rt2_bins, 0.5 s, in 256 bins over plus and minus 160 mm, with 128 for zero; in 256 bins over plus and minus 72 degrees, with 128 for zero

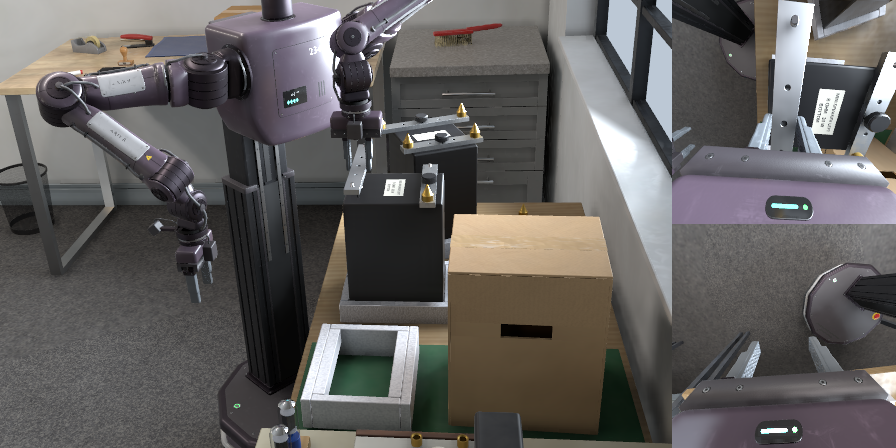R 180 -369 850, 0 1 -100, -63 77 0, 70. L 293 12 1057, 0 0 -100, 75 66 0, 34. Base. Camera 1626 -1106 1790, -70 55 -45, 64 77 -7

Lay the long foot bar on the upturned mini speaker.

0 128 128 128 128 128 128 92 127 125 122 128 128 128 254 128 128 128
